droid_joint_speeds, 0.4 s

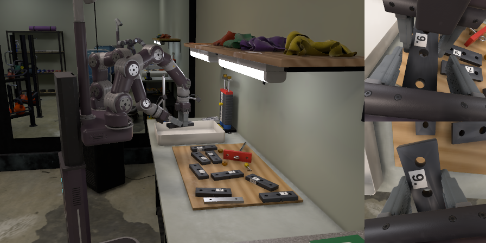R joints -21 21 35 79 0 46 -160, 459 -39 183, -1 1 -100, -1 -100 -1, 50. L joints -54 -2 70 91 68 -49 156, 419 -42 194, 86 0 -52, -1 -100 -1, 72. Torso joints 790. Base. Camera -273 -1617 662, 40 88 -26, 91 -42 0

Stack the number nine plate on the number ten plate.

[0.00, 0.00, 0.00, 0.00, 0.00, 0.00, 0.00, 0.58, 0.05, 0.04, 0.04, -0.06, -0.09, -0.01, 0.06, 0.30, 0.000, 0.000, 0.000, 0.000]
